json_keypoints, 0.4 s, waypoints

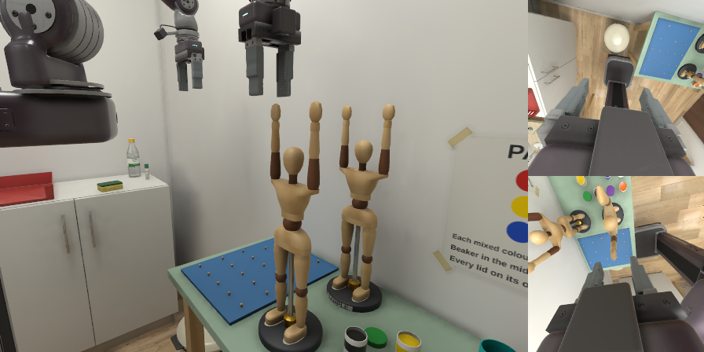R 342 -363 445, 0 0 -100, -100 2 0, 50. L 401 103 490, 0 0 -100, 0 -100 0, 94. Base. Camera 24 -757 400, 60 77 -21, 79 -61 0
{"right": {"points": [342.2, -362.8, 564.6, 377.1, -363.8, 444.6, 307.6, -362.5, 444.5]}, "left": {"points": [401.3, 102.8, 610.1, 400.9, 46.0, 490.0, 401.0, 160.0, 490.2]}, "base": [0.0, 0.0, 0.000]}

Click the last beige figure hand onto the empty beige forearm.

{"right": {"points": [307.4, -295.9, 574.2, 341.9, -296.6, 454.1, 272.3, -295.3, 454.3]}, "left": {"points": [400.8, 103.5, 610.2, 400.5, 46.6, 490.2, 400.5, 160.6, 490.2]}, "base": [-0.2, -0.1, 0.000]}
